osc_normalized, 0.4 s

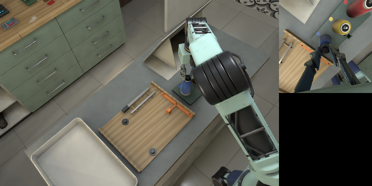R 504 -218 150, 0 -2 -100, -58 -81 1, 29. Base. Camera 176 304 968, 44 -31 -84, -69 -71 -9

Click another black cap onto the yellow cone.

[0.059, 0.187, 0.194, 0.000, 0.000, 0.000, 0.57, 0.000, 0.000, 0.000]
